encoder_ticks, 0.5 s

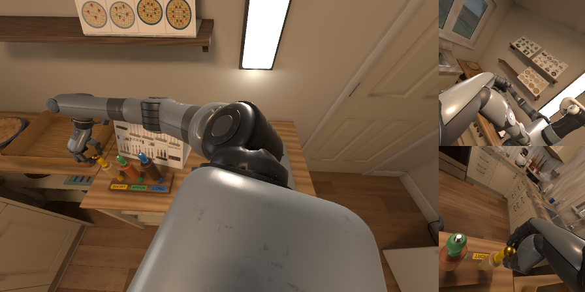R joints 56 35 -36 44 91 -77 -75, 682 -240 272, 0 -1 -100, 18 98 -1, 22, tips 17 26 124, 25 65 125, 6 65 125, -13 41 66. L joints 16 60 68 114 -38 102 -105, 169 294 835, -27 -93 -24, -96 28 -1, 96, tips 17 13 122, 29 -106 123, 6 -107 125, -18 -107 121. Torso joints 870. Base. Head -71 54. Camera 73 -69 835, 19 -56 -81, -95 -32 0
2685,2443,1641,2549,3079,1177,1194,22,17,26,124,25,65,125,6,65,125,-13,41,66,2235,2728,2820,3345,1611,3209,858,96,17,13,122,29,-106,123,6,-107,125,-18,-107,121,870,0,0,2048,1235,2662

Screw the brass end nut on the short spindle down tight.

2504,2549,1642,2905,2855,1401,1778,4,20,52,115,24,51,121,6,52,120,-13,41,63,2235,2729,2820,3343,1611,3210,857,96,17,13,122,29,-106,123,6,-107,125,-18,-107,121,869,0,0,2048,1237,2661
